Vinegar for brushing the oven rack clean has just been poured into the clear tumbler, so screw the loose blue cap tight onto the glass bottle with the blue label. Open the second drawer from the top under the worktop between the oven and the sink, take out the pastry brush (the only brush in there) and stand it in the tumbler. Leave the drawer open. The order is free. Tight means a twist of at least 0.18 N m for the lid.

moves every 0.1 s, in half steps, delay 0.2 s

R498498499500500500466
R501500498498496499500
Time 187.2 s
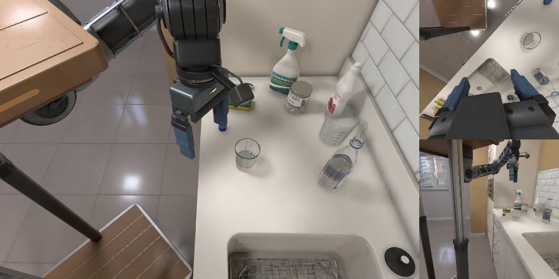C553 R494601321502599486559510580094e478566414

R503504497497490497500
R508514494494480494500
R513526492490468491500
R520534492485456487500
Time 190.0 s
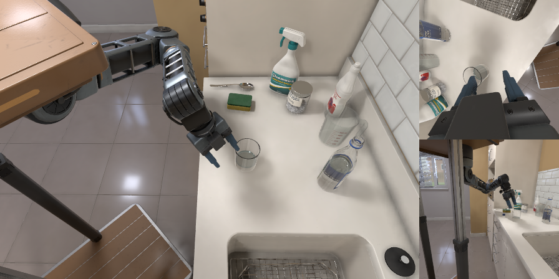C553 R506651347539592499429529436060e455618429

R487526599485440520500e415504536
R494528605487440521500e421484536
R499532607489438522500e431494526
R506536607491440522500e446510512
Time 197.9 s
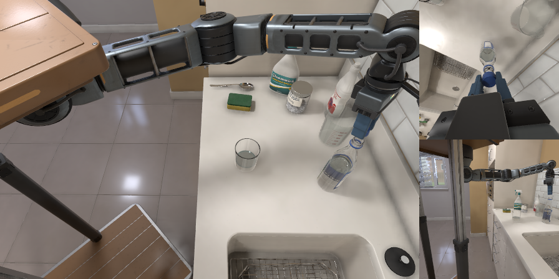C553 R588626342514598484575500566030e499588386

R497512497
R499508497
R502506492
R507500490502500501500
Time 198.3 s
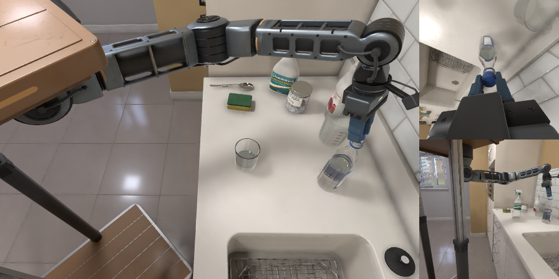C553 R588629342518596479575500566030e498592390

R505500491512500508500
R501502496524500518500
R499504497530500524500
R496504499529500522500
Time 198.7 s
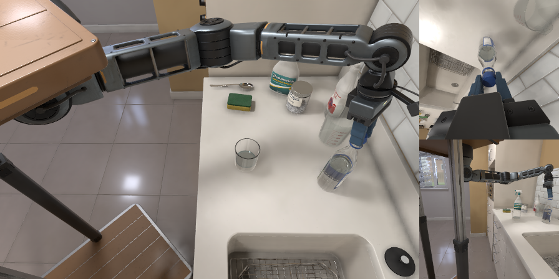C553 R589631340511598487575500566030e501589382

R494506500518500514500
R492510504
R494506504
R495502503
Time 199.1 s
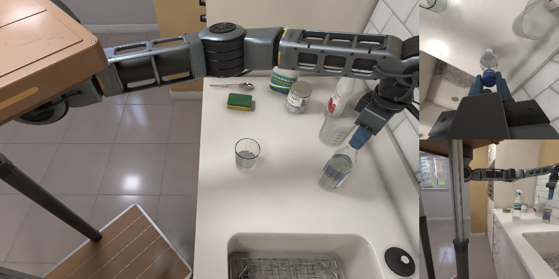C553 R589633341500600500575500566030e505586370

hold
R496502501
R496502501500506500500
R496502501500542500500
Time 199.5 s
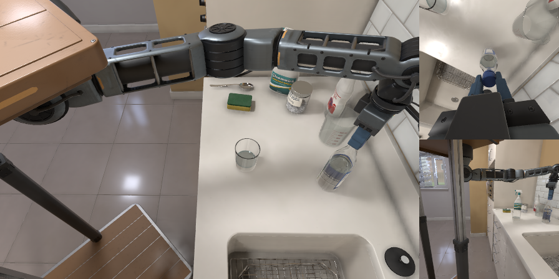C553 R589633341500600500575500566030e505586370

R496500501500582500500
R496500501500602500500e502498501
R496500501502606501500
R496500501502606501500
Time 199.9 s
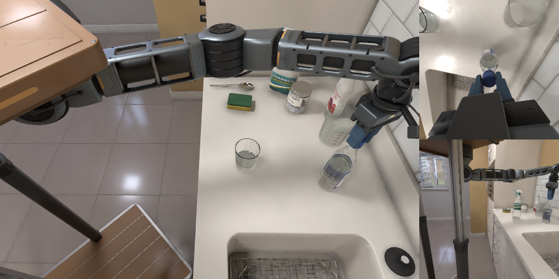C553 R589633341500600500597500523030e505586371

R496500501502606501500e500498500
R496500501502606501500
R497500501502606501500
R497500501502606501500e498496499
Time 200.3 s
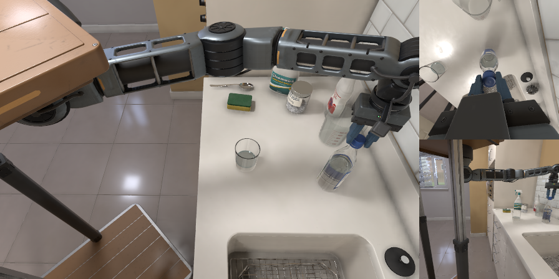C553 R589633341501600500586499448030e505586371

R496500501502606501500
R495500503502606501500
R497500503502606501500
R497500501502606501500e501498496
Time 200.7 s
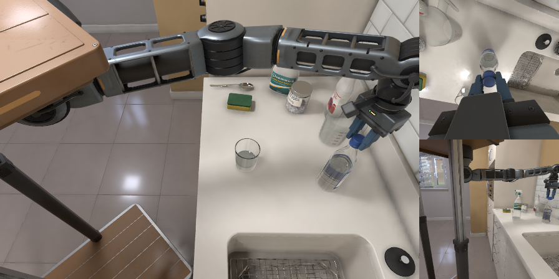C553 R589633341500600500525499403030e505585371

R497500501502606501500
R496500501502606501500
R496502501503606499500e499500504
R496508501503606499500
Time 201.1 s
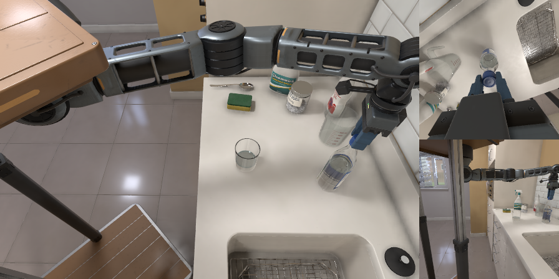C553 R589633341500600499450499413030e505585371

R497514503502604501500
R497522501502604501500e497510501
R496528501503606499500e500512506
R495532503503606499500e499516510
